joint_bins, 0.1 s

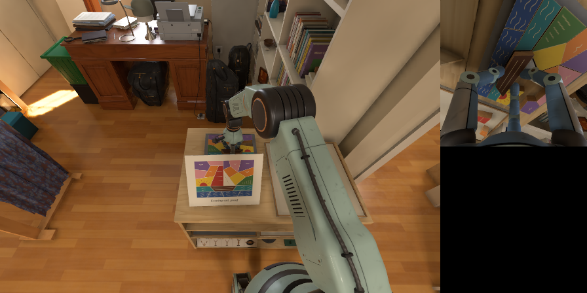R joints -14 59 72 -2 47 16, 581 145 62, -5 -1 -100, 100 -2 -5, 28, tips 0 -26 147, 16 12 145, -17 12 145. Torso joints 314. Base. Camera 43 209 798, 60 -1 -80, -1 -100 0

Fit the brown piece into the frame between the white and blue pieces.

128 129 128 128 128 128 23 128 128 128 128 129 129 128 128 128 128 128 128 128
